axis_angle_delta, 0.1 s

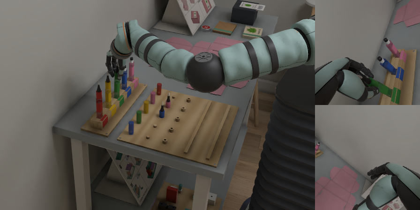R 419 -156 423, 0 0 -100, 100 0 0, 81, tips 13 -10 103, 18 89 104, 3 90 105. L 627 282 115, 0 -1 -100, -91 41 0, 14, tips 15 -26 104, 21 -57 105, 5 -48 103. Base. Camera -19 1213 765, 39 -73 -56, -87 -50 5

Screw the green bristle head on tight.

right position: 0.0 -0.1 0.0; rotation: 1.00 0.01 0.01 0.1
left position: -0.2 -0.1 2.8; rotation: 0.94 0.31 0.17 0.1; gripper: 3.5; thumb: -0.2 1.0 0.0; index: -0.1 -0.6 0.0; middle: 0.1 -1.6 0.2
base: 0.0 0.0 0.0
